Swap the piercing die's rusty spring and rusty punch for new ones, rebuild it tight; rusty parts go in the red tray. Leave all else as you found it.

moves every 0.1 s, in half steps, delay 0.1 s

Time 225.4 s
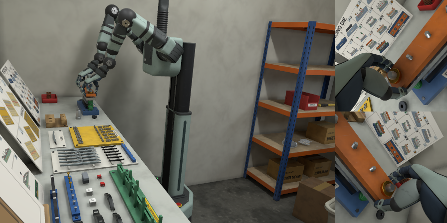C515 R380590682500600500414500450046t513506605i520566606m505564606r492536547e415475715 L401590635499600501595500531046t513491604i520432605m505434605r491464547e452487610

R503484501t500499500 L504482500i500499500m500499500
R501466504i500501500m500501500 L506466498t499500500i500499500
R496466523500504500500t500498500i500503500m500503500 L514468486500492500500t500502500i500497500m500497500
R485480544500508500500t500496500i500507500m500508500r500499502 L523486470499482498500t500505500i500494500m500494500r500501502
R471506565500510500500t500494500i500509500m500511500r500499504 L530516445499466498500t500507500i500491500m500491500r500501504
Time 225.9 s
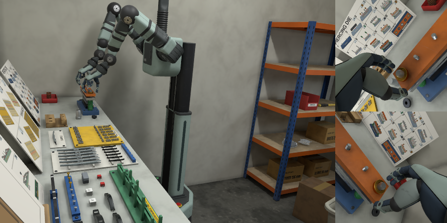C515 R379585686500600501413500451052t513504605i520569606m505567606r492536547e417472719 L403585632500600501594500535051t513494604i520429605m505431605r491464547e454483610

R463532572499512498500t500497500r500499504 L537540430499452498500t500505500i500494500r501501504
R471554558499510498500t499500500r500499505 L533552440499454498500t500502500i500498500r501501505
R483566539500506500500t500502500r500499504 L523554459500466500500r500501505
R493568522501504502500r500499504 L518560474498482501500
R500564511t500501500r500500502 L514566482r500500502
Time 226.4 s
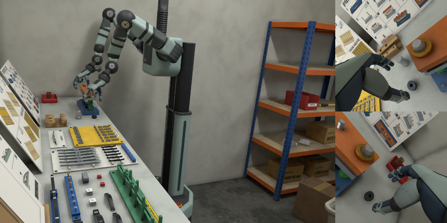C515 R371597700501600500409501458064t513501605i520577606m505577606r492534554e408480728 L410596618501600501576499565064t513499605i520423605m505423605r492466554e451489609

R502550506 L511556489
R501536502 L507538495
R503518501500500500500 L503518501
hold
hold
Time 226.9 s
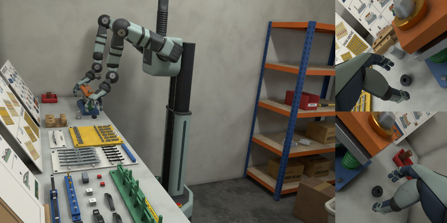C515 R371608701501600500409501459063t513501605i520577606m505577606r492534555e402490727 L412607617501600500575499566064t513499605i520423605m505423605r492466555e446499609

hold
hold
hold
R501498497
hold
hold
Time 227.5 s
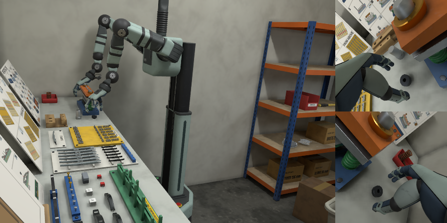C515 R371607701501600500409501459063t513501605i520577606m505577606r492534555e402490727 L412607617501600500575499566064t513499605i520423605m505423605r492466555e446499609

hold
R500510500t500503500i500499500m500497500 L503510501t500497500i500503500m500503500e498514490
R498522501t500506500i500495500m500493500 L503520501501502502500t500493500i500507500m500507500e495524491
R500530500t500509500i500492500m500490500 L501528502t500490500i500509500m500510500
R499530498t500504500i500491500m500495500 L501532502t500495500i500505500m500505500
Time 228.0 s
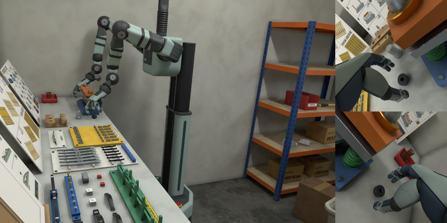C515 R371611701501600501409501459056t513505605i520574606m505572606r492534555e400493726 L412610617500600500576500565055t513495605i520427605m505427605r492466555e445501608

R502526499t500504500i500497500m500496500 L503526501t500496500i500505500m500504500
R503518501t500503500i500497500 L504518499i500501500
R504508500t500504500 L504508499t500489499i499506500m500506499r500500499
Rt500506499i500495499m500496499 Lt500498500i500501500m500501500r500500501
Rt499500500i500499500m500499500 Lt500494499i500504499m500503499r500500499
